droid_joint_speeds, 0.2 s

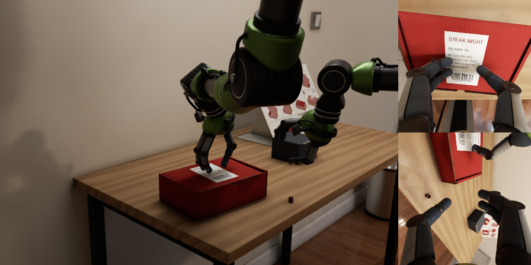R joints -27 -29 117 -5 -79 29, 378 -137 154, 76 -2 -64, 64 -2 77, 50, tips 0 -34 145, 12 33 146, -12 33 147. L joints -22 12 73 37 -72 102, 514 -12 100, 5 3 -100, -3 -100 -3, 44, tips 0 31 146, 12 -30 146, -12 -30 147. Torso joints 805. Base. Camera -312 742 501, 74 -62 -27, -64 -77 1

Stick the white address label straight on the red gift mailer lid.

[0.00, -0.01, 0.01, 0.01, 0.01, -0.01, 0.61, 0.000, 0.000, 0.000, 0.000, 0.000, 0.000, 0.000, 0.000, 0.000, 0.00, 0.03, -0.17, 0.03, 0.12, -0.09, 0.65, 0.000, 0.000, 0.000, 0.000, 0.000, 0.000, 0.000, 0.000, 0.000, 0.000, 0.000, 0.000, 0.00]
